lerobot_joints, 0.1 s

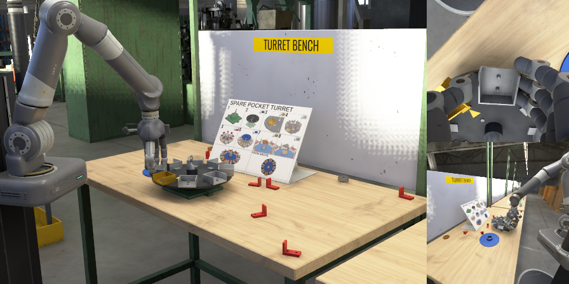R joints -10 15 43 125 -28 51 -55, 331 318 950, 1 1 -100, -26 97 1, 55, tips 0 -39 176, 30 31 177, 0 40 178, -30 39 178. Torso joints 727. Base. Camera 1077 -1292 1450, -30 93 -23, 95 30 -3
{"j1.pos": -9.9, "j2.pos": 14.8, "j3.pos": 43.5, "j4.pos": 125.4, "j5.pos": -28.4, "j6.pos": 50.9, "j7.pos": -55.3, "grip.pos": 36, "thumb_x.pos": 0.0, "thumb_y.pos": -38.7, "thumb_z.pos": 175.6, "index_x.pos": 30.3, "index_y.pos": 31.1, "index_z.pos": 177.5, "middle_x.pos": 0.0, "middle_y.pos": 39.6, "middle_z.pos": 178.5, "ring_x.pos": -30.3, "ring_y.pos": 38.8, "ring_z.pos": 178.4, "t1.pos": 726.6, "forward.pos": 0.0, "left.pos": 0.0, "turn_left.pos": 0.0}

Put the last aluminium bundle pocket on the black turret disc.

{"j1.pos": -9.7, "j2.pos": 14.6, "j3.pos": 43.5, "j4.pos": 125.4, "j5.pos": -28.2, "j6.pos": 51.0, "j7.pos": -55.7, "grip.pos": 27, "thumb_x.pos": 0.0, "thumb_y.pos": -37.7, "thumb_z.pos": 175.7, "index_x.pos": 30.3, "index_y.pos": 31.8, "index_z.pos": 177.5, "middle_x.pos": 0.0, "middle_y.pos": 38.6, "middle_z.pos": 178.5, "ring_x.pos": -30.3, "ring_y.pos": 37.8, "ring_z.pos": 178.4, "t1.pos": 726.5, "forward.pos": 0.0, "left.pos": 0.0, "turn_left.pos": 0.0}
